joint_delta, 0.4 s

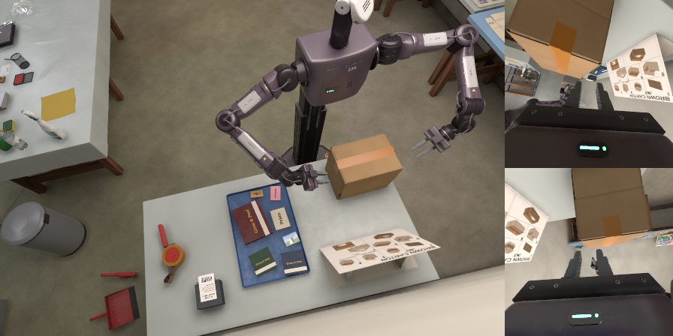R joints 33 71 -53 107 -44 31 39, 427 -145 284, 6 87 -49, -99 9 5, 28. L joints 101 83 -123 101 -39 47 47, 441 277 307, 10 -82 -56, 96 23 -15, 27. Torso joints 919. Base. Camera 895 -491 1492, -46 3 -89, 26 96 -10

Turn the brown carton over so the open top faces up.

R412497540501557576761500 L420494514454560631727500 B500500500
